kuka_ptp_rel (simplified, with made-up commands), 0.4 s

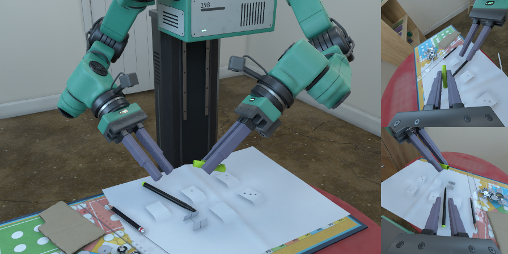R joints -51 4 40 125 -97 54 -70, 327 -287 55, 77 29 -57, 36 -93 0, 18. L joints 44 0 -55 69 -109 59 -72, 408 -237 97, -1 -77 -64, -91 27 -31, 11. Torso joints 567. Camera 875 -525 430, -79 43 -43, 48 88 0

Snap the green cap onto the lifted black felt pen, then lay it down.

R: PTP_REL {A1 0.24, A2 0.06, A3 -0.28, A4 -0.40, A5 -0.12, A6 -0.18, A7 -0.20}
L: PTP_REL {A1 0.82, A2 0.17, A3 0.18, A4 -1.92, A5 3.43, A6 2.32, A7 -9.71}
L: GRIP(0.0)
